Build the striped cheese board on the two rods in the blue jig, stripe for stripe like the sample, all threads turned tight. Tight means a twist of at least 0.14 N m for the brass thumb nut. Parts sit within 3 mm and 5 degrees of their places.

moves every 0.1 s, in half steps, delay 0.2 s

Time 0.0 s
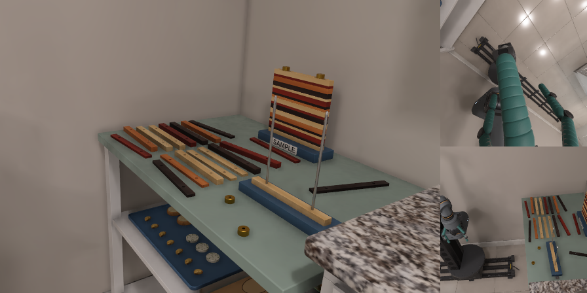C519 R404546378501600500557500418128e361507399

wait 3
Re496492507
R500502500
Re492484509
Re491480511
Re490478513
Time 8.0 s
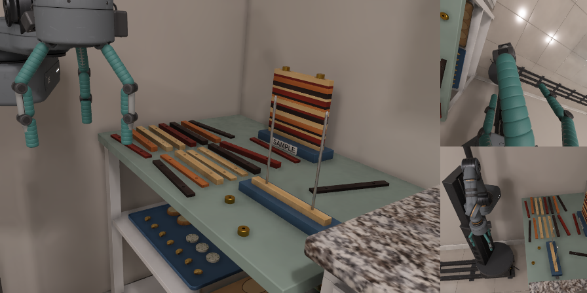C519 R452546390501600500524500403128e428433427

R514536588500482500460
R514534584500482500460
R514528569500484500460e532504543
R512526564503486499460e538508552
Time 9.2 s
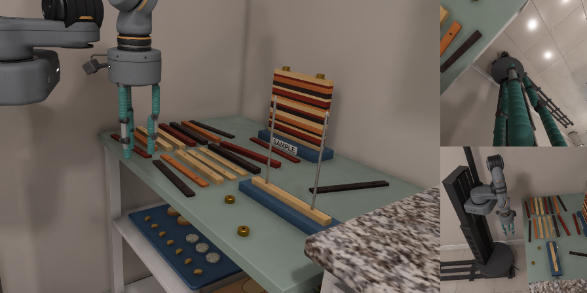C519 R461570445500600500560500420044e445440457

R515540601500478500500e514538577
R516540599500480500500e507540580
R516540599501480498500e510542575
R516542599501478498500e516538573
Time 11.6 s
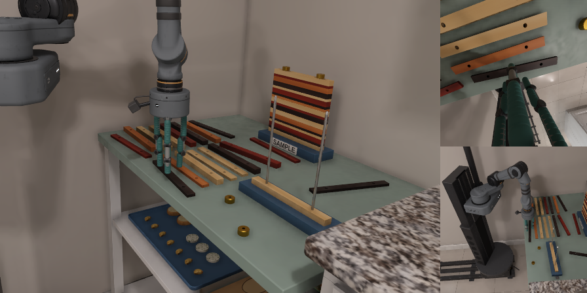C519 R472598492500600500586500450044e461466493

R500520500
R500516500
R500510500
hold
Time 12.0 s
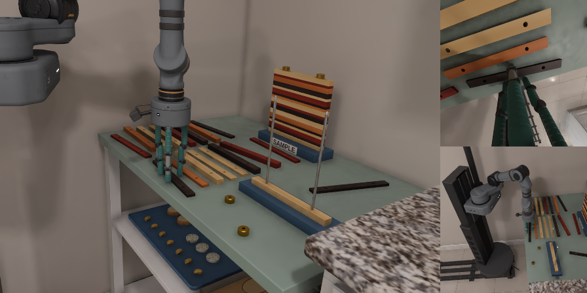C519 R473603492500600500586500449044e464471492

hold
R500498500500500500481
hold
hold
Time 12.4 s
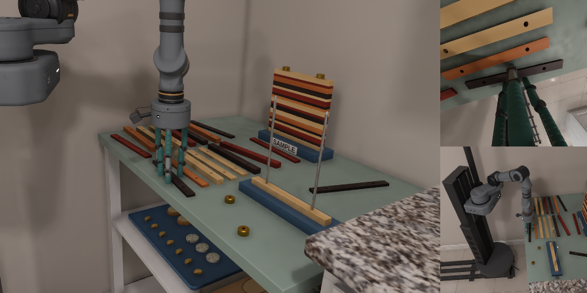C519 R473604491500600500586500449043e464472492

hold
hold
hold
hold
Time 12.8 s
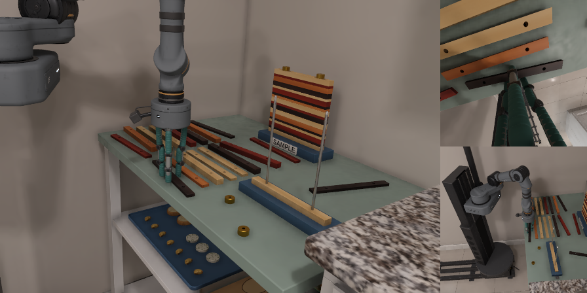C519 R473604491500600500586500449033e464472492

hold
R500500500500500500490
hold
hold
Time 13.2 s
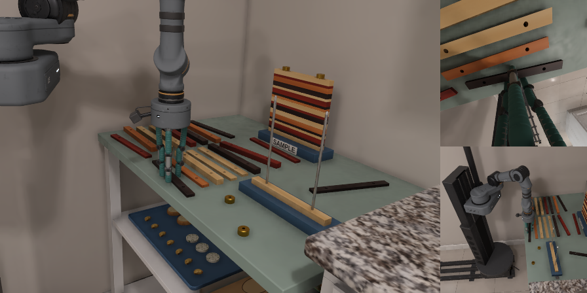C519 R473604491500600500586500449032e464472492

hold
hold
R500476500
R503450499e466456505
R511430493500500500500e458442500
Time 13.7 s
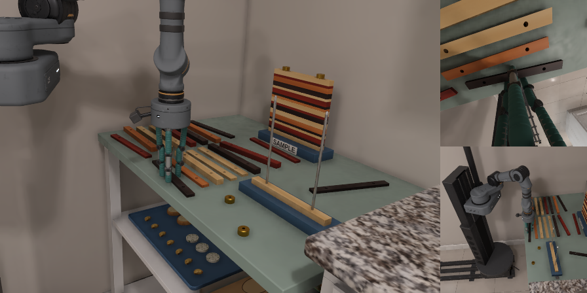C519 R473604491499600500586501449032e464472492

R525418487
R544418478500498500500
R563420471
R569422468500498500500
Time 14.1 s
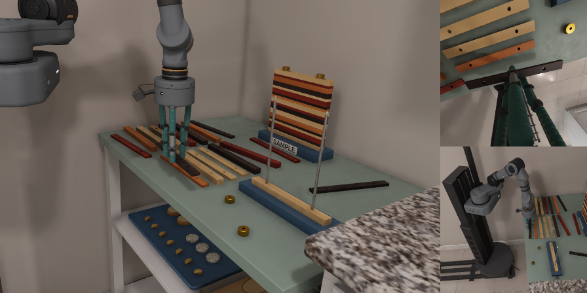C519 R477587490500600500586500450032e456460492

R570422466500496500500
R569422465
R569424465500498500500
R569424468500498500500
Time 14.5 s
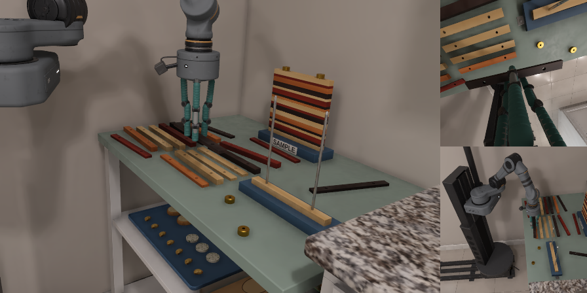C519 R491570482500600500588500452032e454451488

R569422468500496500500
R570422466
R570424466502498501500
R571426464502498501500
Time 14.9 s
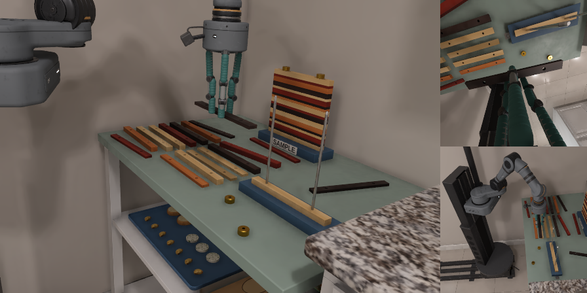C519 R506552475500600500589500454032e456448484

R574430464500498500500
R581440461501496498500
R587454458
R589472454501498498500
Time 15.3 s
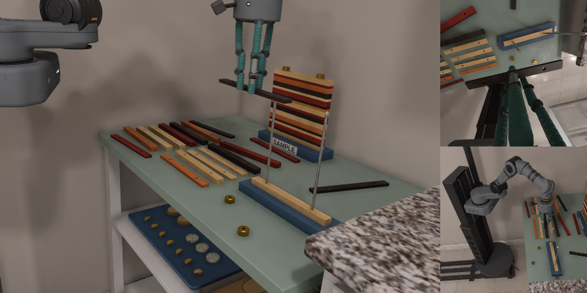C519 R522536468499600500589501455032e464449477

R588488456
R576498465501498498500
R559506473
R534506483
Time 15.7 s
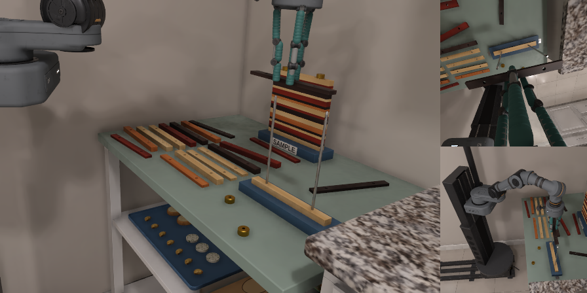C519 R540530459499600500590501456032e480461466

R513504494e516526489
Re504504500
R501502503
hold
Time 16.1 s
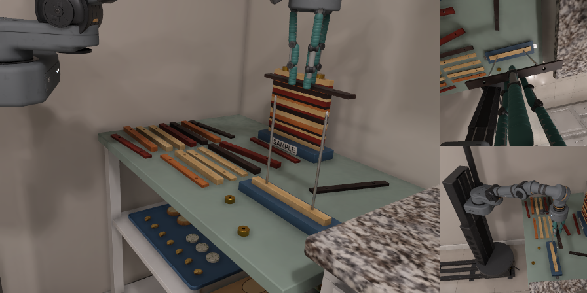C519 R546531456500600501590501457032e490474459

R499508494
R493518496497498501500
R491524499
R494524499
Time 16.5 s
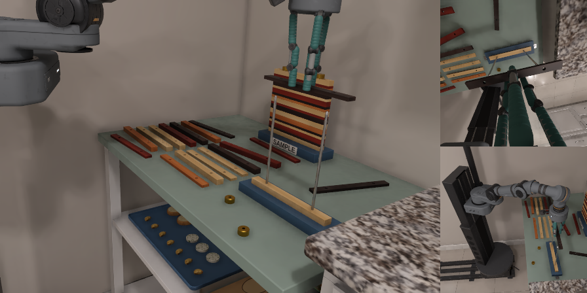C519 R546532455499600501590501457032e489473459

R496526495
R498526496
R500524500
R501524503
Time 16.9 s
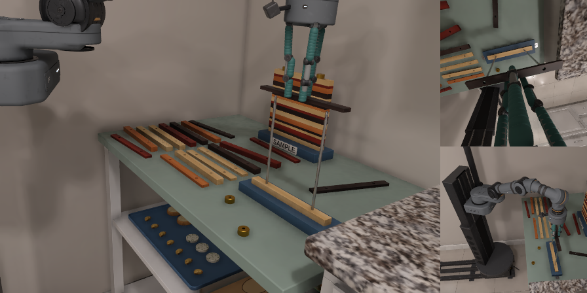C519 R544538455499600499591500458032e487470462

R500524500
R501520498e499496497
R500512500e499496497
hold
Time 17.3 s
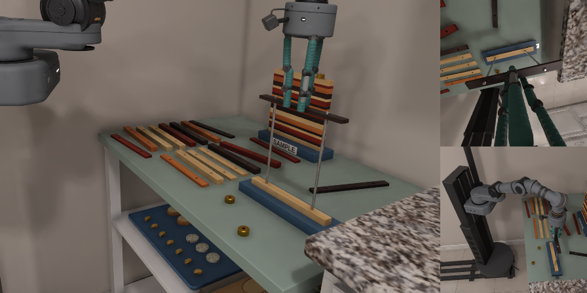C519 R544544455499600499591500458032e487471463

R500504500
hold
hold
R498500499503500502500
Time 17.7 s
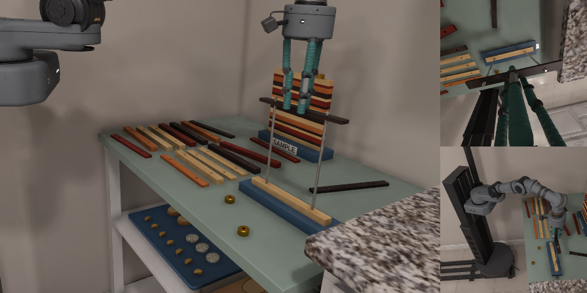C519 R545544455500600499591499458032e486470463

R500494500508500502500
R500492500
hold
hold
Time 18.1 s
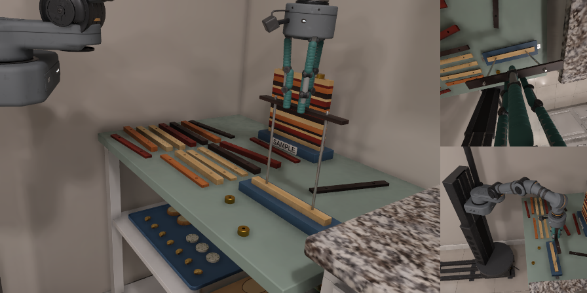C519 R545543455499600502591502458032e487470462

R500504500
R501508498
R501508498
R499508502
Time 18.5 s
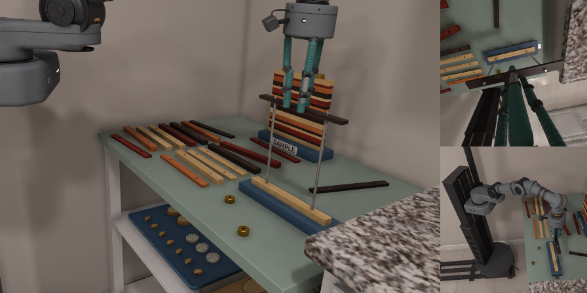C519 R544543455499600502591501458032e487470461

hold
hold
R498500499502500504500
R498494499501502506500
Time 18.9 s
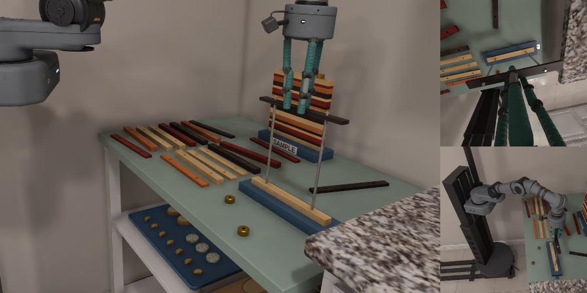C519 R545544455500600501591500458032e486470462

R498494499
R497496501
R497500501
R499504502
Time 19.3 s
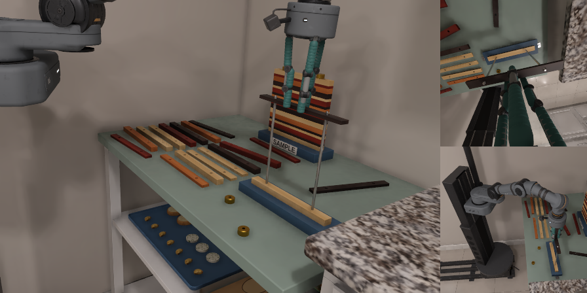C519 R544543455498600502590503457032e488471461

R500508500
R500508500
R500508500
hold
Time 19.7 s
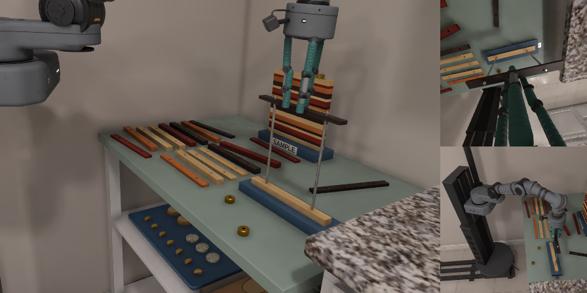C519 R544543455498600502590503457032e487471461

hold
R500502500498498499500
R500498500
R501496498
R503496499498500499500
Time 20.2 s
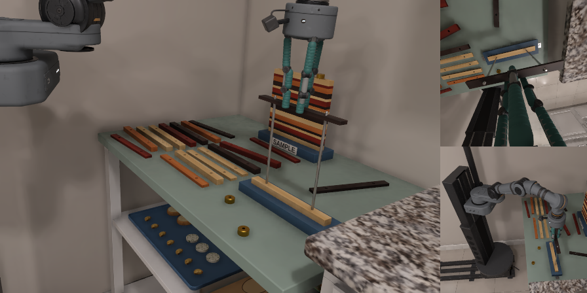C519 R544543455498600502591502458032e487470461

R503500499
R500504500
R500508500
R499508502
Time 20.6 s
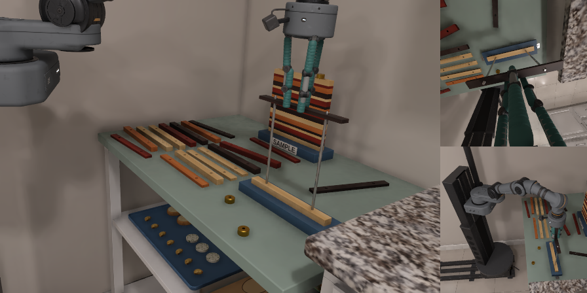C519 R544543455499600501591501458032e487470462

hold
hold
R501500498
hold
R500504500
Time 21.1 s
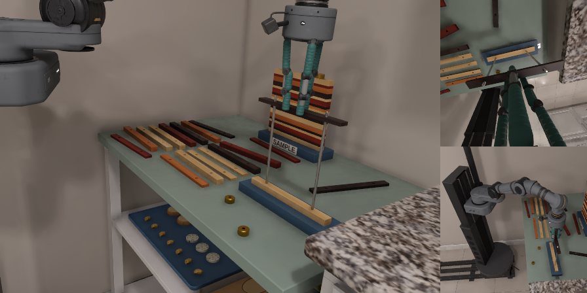C519 R544544455499600501591501458032e487470462

R500520500
R500544500
R500570500
R500590500
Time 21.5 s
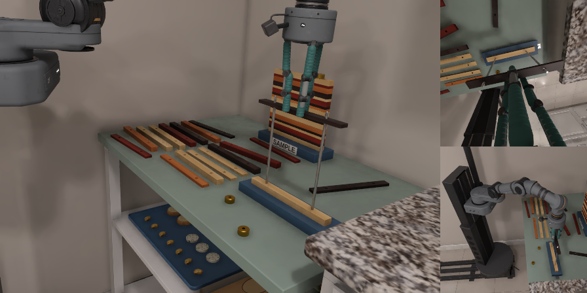C519 R544546455499600501591501458032e487471462

R502600501e508544510
R502602501e508552510
R500602500
R500598500
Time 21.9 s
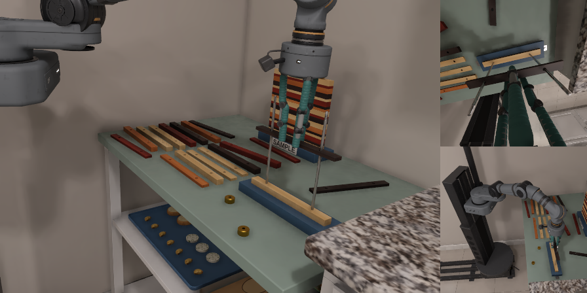C519 R544565455498600501591502458032e489478463

R502588501
R500574500
R500552500
R500530500
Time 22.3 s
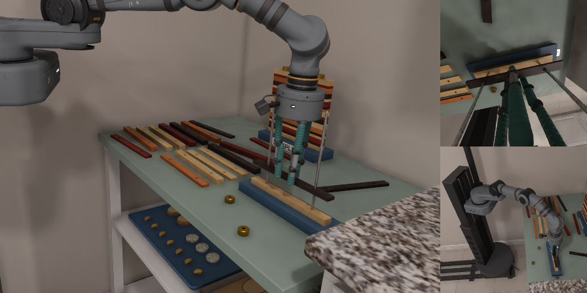C519 R544587455498600501590502457032e492490464

R500512500
hold
hold
R500500500500500500500
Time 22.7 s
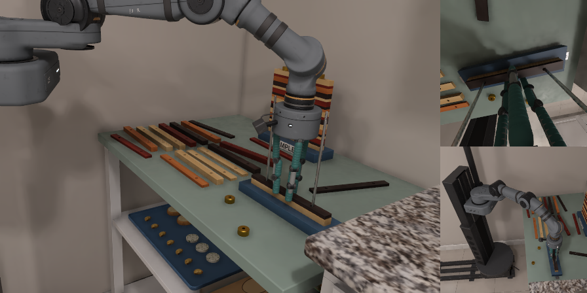C519 R544594455499600501590502457032e493496463

hold
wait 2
R500500500500500500512
R502500501
hold
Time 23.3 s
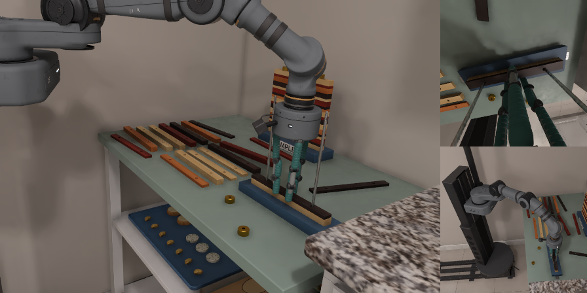C519 R544594455499600501590502457032e493495463

hold
hold
hold
R500478500498500499500
R502450501
